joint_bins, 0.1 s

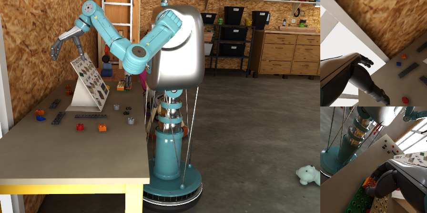R joints -21 49 9 110 85 -77 -88, 259 -345 760, 1 0 -100, 1 100 0, 26, tips 15 26 124, 21 67 125, 4 67 126. L joints 48 50 -17 119 47 -101 36, 501 328 1041, 0 0 -100, -100 -8 0, 96, tips 15 12 123, 21 -106 124, 4 -106 125. Torso joints 302. Base. Camera 222 1543 1223, -10 -95 -31, -100 9 5

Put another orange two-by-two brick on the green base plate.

129 127 127 127 127 129 127 30 128 128 128 128 128 128 128 128 128 128 128 128 128 128 128 128 255 128 128 128 128 128 128 128 128 128 128 128 128 128
